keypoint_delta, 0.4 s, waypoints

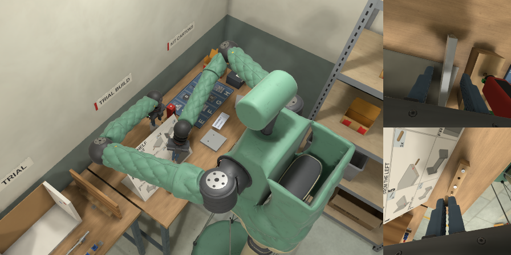R -34 1567 938, -18 96 -22, 98 19 1, 6. L -148 1605 1209, 1 100 0, 60 0 80, 45. Base. Camera 2596, 3 81 59, 100 -4 0

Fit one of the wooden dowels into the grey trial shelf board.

R500500500505501500494499500 L502587502495500503503500498 B500500500
